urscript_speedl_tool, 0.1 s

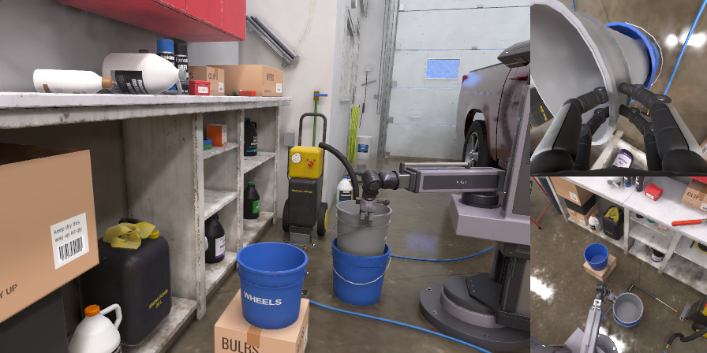R 478 549 1589, 10 86 50, -17 51 -85, 1, tips 18 -9 146, 18 8 146, -18 4 146, -18 -10 147. Camera 1004, 0 22 98, 100 -2 0

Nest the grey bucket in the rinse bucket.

speedl(in_tool([0.000, 0.055, 0.086, 0.02, 0.00, -0.01]), a=5)
rq_move(255)
set_thumb([0.000, 0.000, 0.000])
set_index([0.000, 0.000, 0.000])
set_middle([0.000, 0.000, 0.000])
set_ring([0.000, 0.000, 0.000])
